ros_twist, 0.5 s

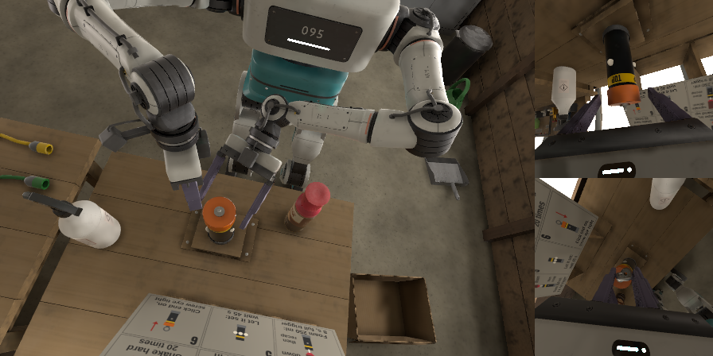R 530 -166 298, 19 9 -98, -87 -44 -21, 37. L 519 -110 203, 80 -29 -53, 34 94 0, 110. Base. Camera 712 -51 845, -42 4 -91, -18 97 13

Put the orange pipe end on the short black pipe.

right_twist: {linear: {x: 0.000, y: 0.093, z: -0.062}, angular: {x: 0.00, y: 0.00, z: 0.00}}
right_gripper: {position: 0.000}
left_twist: {linear: {x: 0.049, y: -0.019, z: -0.032}, angular: {x: 0.00, y: 0.00, z: 0.00}}
left_gripper: {position: 0.070}
cmd_vel: {linear: {x: 0.000, y: 0.000}, angular: {z: 0.000}}
